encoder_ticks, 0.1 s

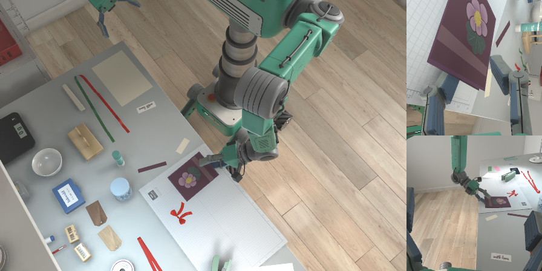R joints 138 63 25 129 36 -38 69, 387 -173 325, 9 99 -7, 93 -11 -35, 116. L joints 111 8 -12 122 128 -70 85, 464 264 36, 63 -56 -54, 40 -36 84, 40. Torso joints 283. Camera 803 592 1289, -30 -30 -91, -70 71 0
3615,2770,2338,3514,2456,1616,2834,116,3315,2144,1917,3440,3505,1248,3017,40,283

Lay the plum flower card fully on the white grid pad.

3616,2770,2338,3514,2456,1616,2835,116,3374,2079,1911,3453,3524,1375,3083,49,283
